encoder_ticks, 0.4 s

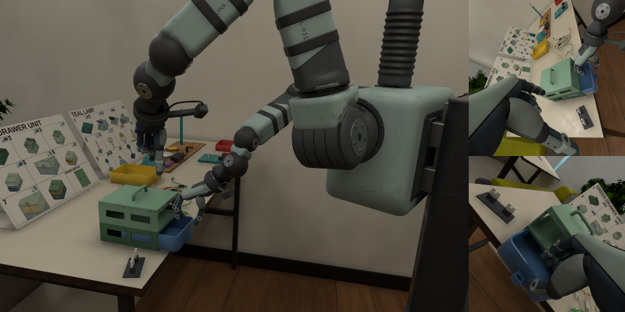R joints 95 -3 61 88 31 30 -43, 498 142 874, 11 11 -99, 79 59 15, 33, tips 13 17 104, 17 62 106, 3 62 105, -11 62 102. L joints 170 9 -40 128 -36 -19 -51, 404 319 1092, -1 0 -100, -88 47 1, 60, tips 13 10 104, 13 -89 104, 5 -37 64, -8 -33 58. Torso joints 760. Base. Camera -197 769 1323, 63 -73 -27, -75 -66 4
3124,2019,2739,3048,2397,2391,1564,33,13,17,104,17,62,106,3,62,105,-11,62,102,3977,2153,1597,3502,1642,1832,1468,60,13,10,104,13,-89,104,5,-37,64,-8,-33,58,760,0,0,2048

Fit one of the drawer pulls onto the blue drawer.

3133,2034,2741,3068,2399,2393,1567,33,12,17,104,17,62,106,3,62,105,-11,62,102,3962,2151,1595,3502,1632,1846,1459,51,13,4,104,13,-78,105,5,-37,62,-8,-33,56,759,0,0,2048
